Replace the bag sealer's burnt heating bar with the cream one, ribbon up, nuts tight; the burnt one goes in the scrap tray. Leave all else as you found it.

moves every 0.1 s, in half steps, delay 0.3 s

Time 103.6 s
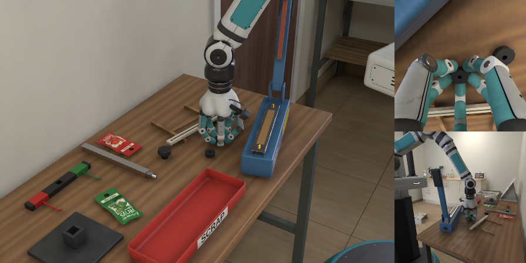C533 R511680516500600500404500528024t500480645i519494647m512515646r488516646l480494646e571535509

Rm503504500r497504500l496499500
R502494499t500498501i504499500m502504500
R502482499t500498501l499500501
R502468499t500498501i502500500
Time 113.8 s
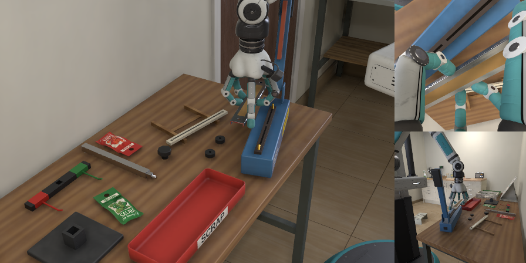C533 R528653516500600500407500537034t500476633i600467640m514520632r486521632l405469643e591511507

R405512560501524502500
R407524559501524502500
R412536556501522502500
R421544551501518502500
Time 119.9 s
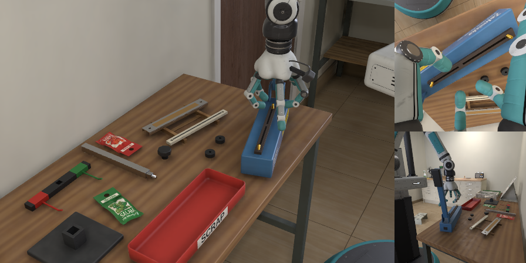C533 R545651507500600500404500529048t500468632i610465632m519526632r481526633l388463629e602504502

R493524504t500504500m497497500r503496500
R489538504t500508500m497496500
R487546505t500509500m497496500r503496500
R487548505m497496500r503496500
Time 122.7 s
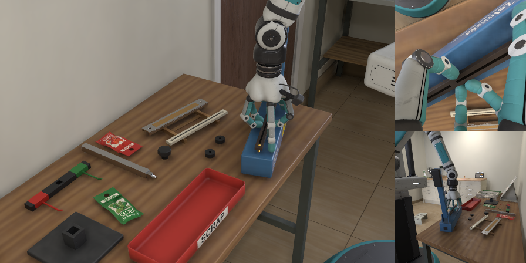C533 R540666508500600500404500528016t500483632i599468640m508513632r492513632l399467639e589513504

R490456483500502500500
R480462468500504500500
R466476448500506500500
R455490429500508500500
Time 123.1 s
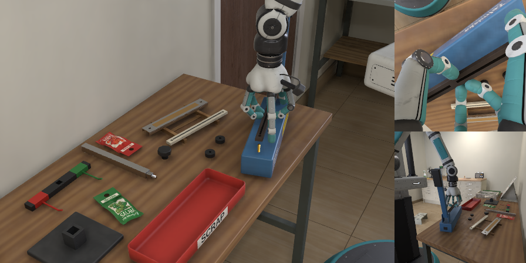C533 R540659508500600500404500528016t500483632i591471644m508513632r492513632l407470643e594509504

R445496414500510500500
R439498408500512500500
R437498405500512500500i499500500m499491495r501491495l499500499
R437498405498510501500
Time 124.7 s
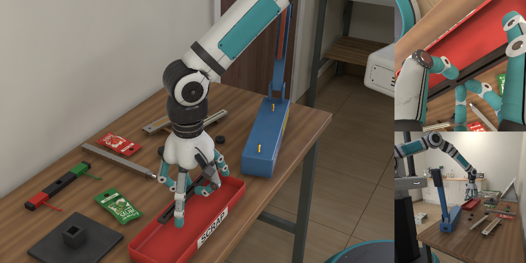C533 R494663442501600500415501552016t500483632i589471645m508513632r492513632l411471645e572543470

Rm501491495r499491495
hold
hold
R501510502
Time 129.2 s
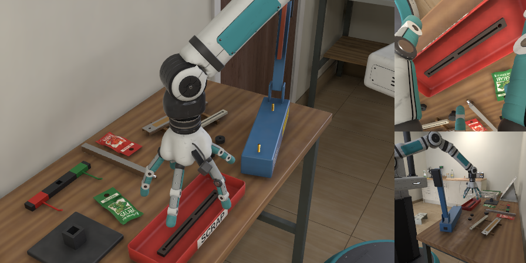C533 R493660440500600500415500553158t500410647i613463629m552572647r447573647l388464629e573540471

R508490539491502525500t500508500m494491500r506491500
R509490545491502528500t500506500m494491500r506491500
R509488548492504530500t500504500m494491500r506491500
R509488552493504532500t500504500m493491500r507491500
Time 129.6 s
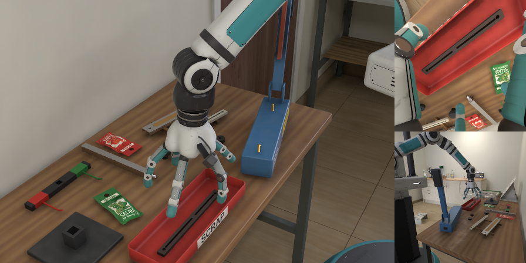C533 R493659445489599496416493554143t500423647i613463629m547565647r453565647l388464629e575534473

R509490552493504532500t500505500m493491500r507491500
R509490557494504533500t500507500m493491500r507491500
R510490559494504533500t500508500m493491500r507491500
R509490566495506532500t500508500m493491500r507491500
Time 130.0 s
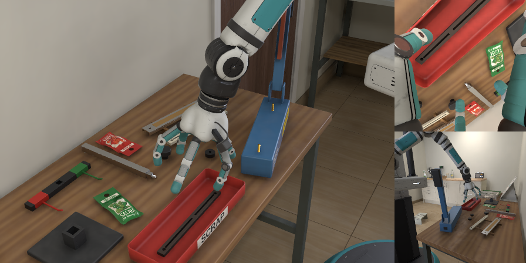C533 R494657454470595491420480557124t500428647i613463629m541556647r459556647l388464629e581524480

R510490575497506531500t500508500m493491500r507491500
R509490582502508529500t500508500m493490500r507490500
R510494584503508521500t500508500m493490500r507490500
R509496585504508511500t500509500m493490500r507490500
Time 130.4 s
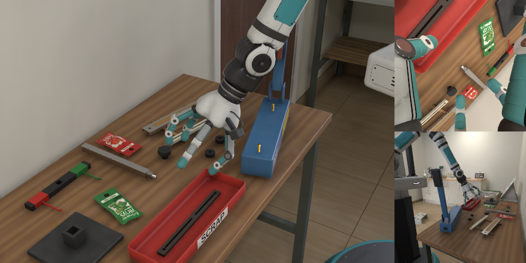C533 R495655468445582489431462561097t500438647i613463629m532544647r468544647l388464629e585518486

R508498583507508501500t500510500m497495500r503495500
R508500583508510489500t500510500m497495500r503495500
R507502581507510480500t500511500m498497500r502496500
R505504578508508473500t500511500
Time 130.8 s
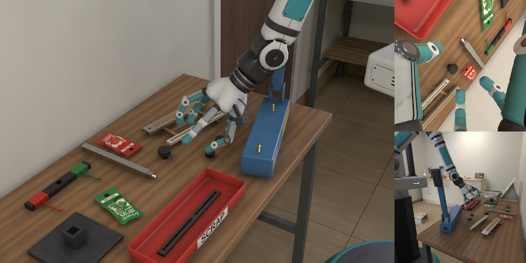C533 R497654487434575494440452564072t500449647i613463629m523532647r477533647l388464629e585516493

R505506570505506468500t500503499i499500501m497497499r503497499
R505506562502506467500t500507497i497501502m495494497r505494497l504501503
R503506558502504467500t500501500i500501500m499499500r501500500l499500500
R504506555500504468500t500507499i500501500m498497499r502497499l501500501
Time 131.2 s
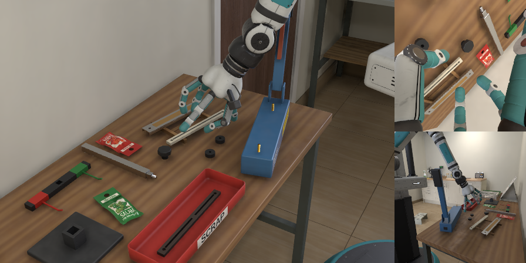C533 R498655504447585502436459565057t500462647i613463629m521529647r479529647l388464629e586515500

R502506549498504467500t500510497i495502504m496495498r504495498l503501503
R502508545498504467500t500500501i501499499m502502501r498502501l499500499
R504510544498504469500
R505512541498504471500
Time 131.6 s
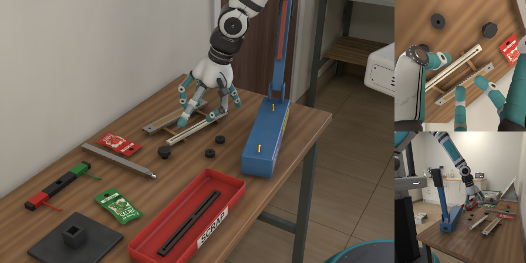C533 R499657514467594503431473567050t500465646i612464630m519526646r481526646l388464630e584518506

R503514535497502474500
R502516524496502481500t500499500
R502516515499502489500
hold
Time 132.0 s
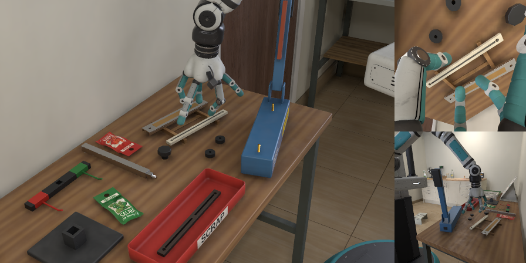C533 R500660524490599502428492569052t500466647i612463630m520527647r480527647l388464629e578525511

R503502501
hold
R502498499500500500500
hold
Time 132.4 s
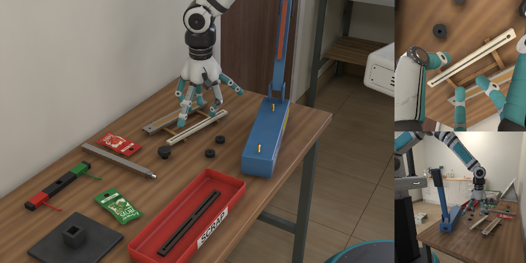C533 R500663528500600500429500570053t500465647i612463629m520528647r480528647l387464629e574531513

hold
R499508503t500504500m498497500r502497500
R495520507t500505500m497496500r503496500
R492528511t500505500m497496500r503496500
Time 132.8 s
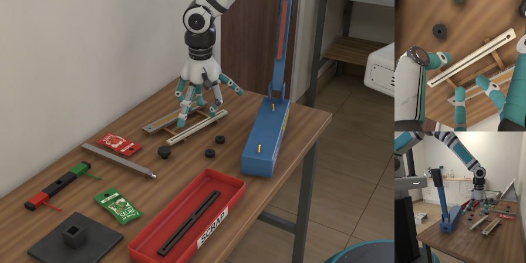C533 R500663528500600500429500570053t500465647i612463629m520528647r480528647l387464629e574531513

R492530511t500505500m497496500r503496500
R492532511t500505500m497496500r503496500
R496532509t500503499m498498499r502497499l501500501
R498528505t500508497i496501503m495494497r505494497l504501503
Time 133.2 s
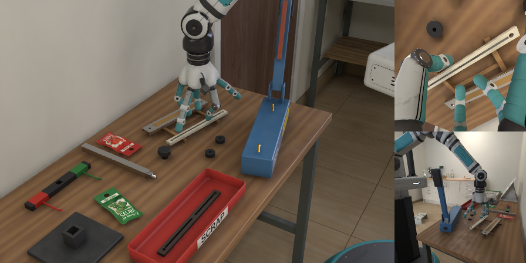C533 R498668529500600500429500570044t500470647i612463629m518524647r482524647l387464629e572535514

R501524502t500503500i501500500m498498500r502498500l500499500
R501520502t500505501m497496501r503496501l499499499
R503516501t500506501m496495501r504495501
Rt500509500m494492500r506492500
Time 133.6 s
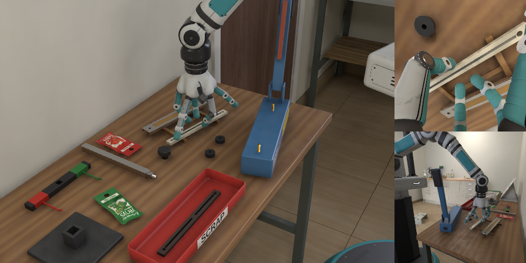C533 R497675531500600500429500570031t500477645i611464631m514520645r486519645l389464631e569541516

R502500499t500503498i499500501m498497498r502497498l501501501
Rt500507496i495502504m496494496r504494496l505502504
Rt500512492i494502505m494491493r506491493l506502505
Rt500514492i494502505m494491494r506491494l506502505
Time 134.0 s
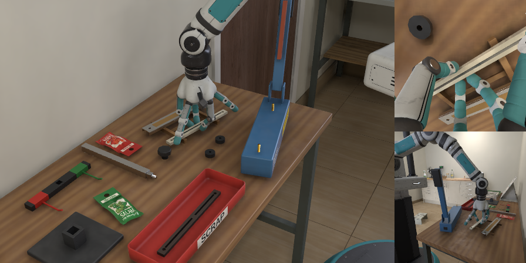C533 R497678531500600500429500570019t500483647i613463629m510515647r490515647l387463629e568543516

Rt500513493i494502505l506502505
Ri494502505r505491495l506502505
Ri494502504l506502504
Ri494502504m496491495l506502504
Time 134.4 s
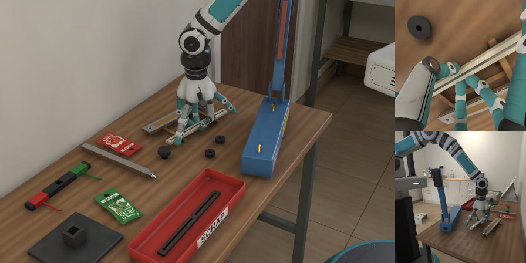C533 R497678531500600500429500570016t500484645i607465634m509514645r491514645l393465634e568544516

Ri494502504l506502504
Ri493502504l507502504
R503488501t500512493i493502504r504490495l507502504
R503478501i493502503l507502504
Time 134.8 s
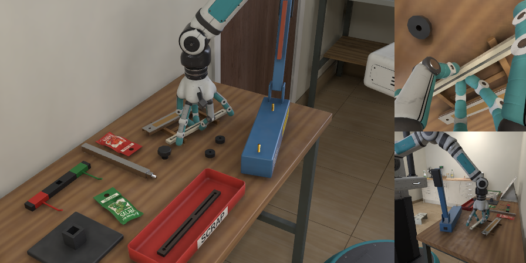C533 R497678531500600500429500570016t500485645i599468639m509514645r491514645l401468639e568544516

R503464498
R505452497500498500500
R509434495500496500500i499501501l502501501
R520426491500494500500
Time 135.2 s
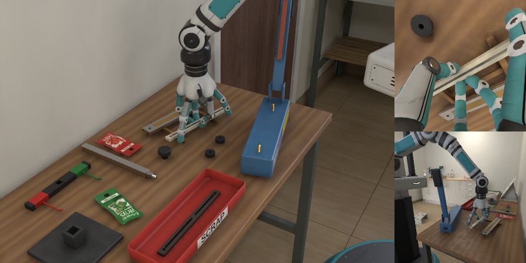C533 R497676531500600500429500570016t500485645i591470644m509514645r491513645l408470644e568542516

R536428482500490500500
R553440475500484500500
R570456465500478500500m497491496
R586472456499474498500
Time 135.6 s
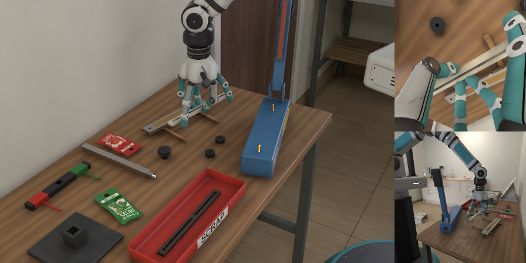C533 R498664530500600500427500568016t500485645i590471645m509514645r491513645l410471645e573533514

R596486451499470498500
R600494449500470500500
R596498451500470500500
R587502455499474498500
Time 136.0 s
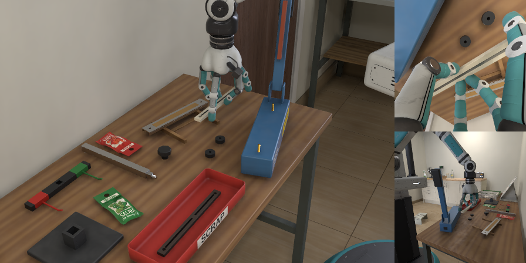C533 R515654521500600500416500554016t500485645i590471645m509514645r491513645l411471645e584519510

R570510465499478498500
R553516475499484498500
R532518484499490498500m497490495r503490495
R514518492
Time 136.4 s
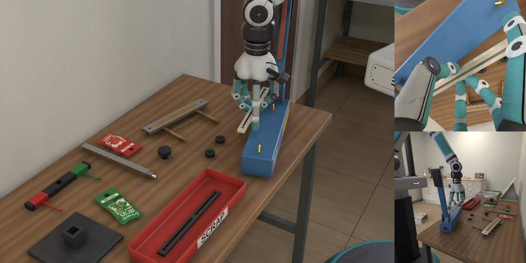C533 R535654511499600500406499534016t500485645i590471645m509513645r491513645l411471645e594509505

R506512499
R503502501500500500500
R503498501
hold
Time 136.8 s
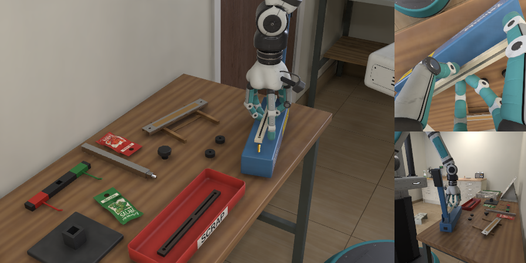C533 R540659508500600500404500528016t500484645i590471645m509513645r491513645l411471645e594509504

hold
R502504499
R502510499
R502514499
R503512501
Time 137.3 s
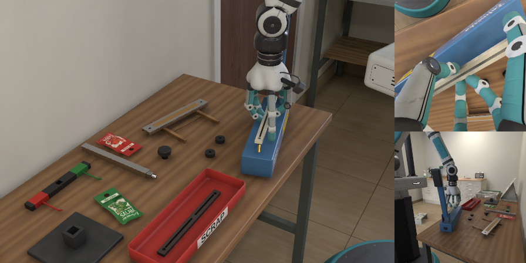C533 R540659508500600500404500528016t500484645i590471645m509513645r491513645l411471645e594509504

R503512501
R503510501
R503506501501500502500
R504500500
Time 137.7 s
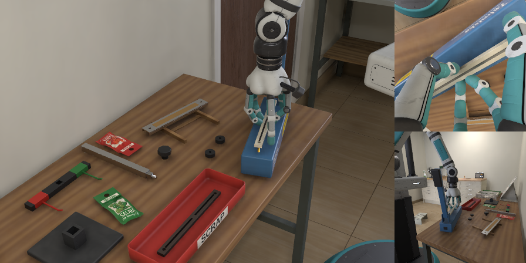C533 R540662508500600500404500528016t500484645i590471645m509513645r491513645l411471645e592511504

hold
hold
R502504499m498490495r502489495
R502508499
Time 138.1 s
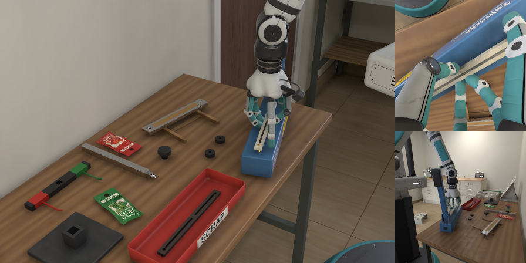C533 R540663508500600500404500528016t500484645i590471645m509513645r491513645l411471645e591512504

R502510499
R503510501t500510494m498492496r502492496
Rt500503498m499497499r501497499
Rt500499500m500501500r500501500
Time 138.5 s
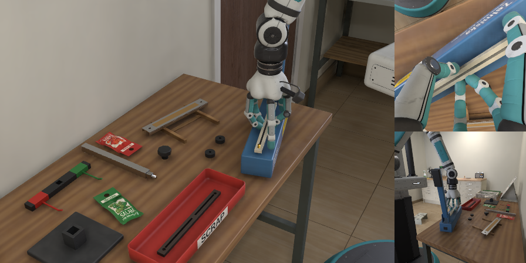C533 R541665508500600500404500528016t500484645i590471645m509513645r490513645l411471645e590512504

Rm501501500
Rr499501500
Rt500499500m501501500r499501500
Rt500497500m502502500r497502500
Rt500494500i508497496m504505500r495505500l492497496
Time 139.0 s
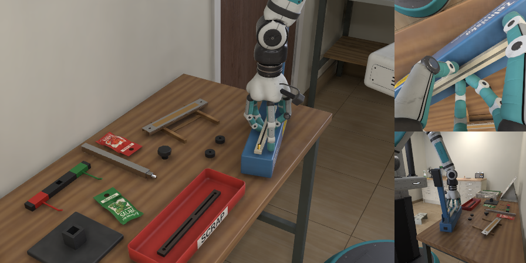C533 R541666508500600500404500528019t500483646i590471645m510515646r490514646l411471645e589513504

Rt500492501i513495492m504505501l487496492
R502498499i513495492r497504501l485495491
R502488499t500495501i513496491r499502501l487496491
R502474499t500495501i511497492m503503501r499502501l489496491
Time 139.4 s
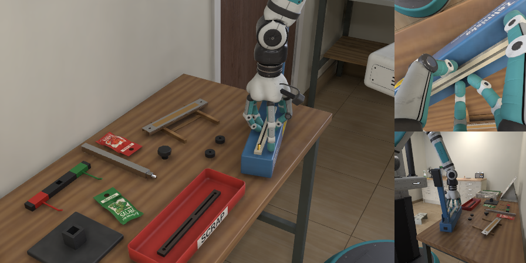C533 R541666508500600500404500528027t500479645i593470643m512518646r487517646l407470644e589513504

R501458502t500495500i509497493m504505500r497504500l493498494
R499450503499502503500t500493500m505507500r495507500l495498495
R493450504500504509500t500494500m505507500r495507500
R485456506501504513500i501500499
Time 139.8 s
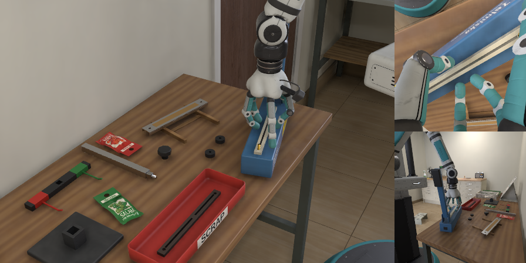C533 R540664508500600500404500528036t500473646i607465634m514520646r485520646l393465634e591512504

R475472509502506520500l499500499
R468486513502508529500m501501500
R460498518503510535500i502499498
R449502524502514540500
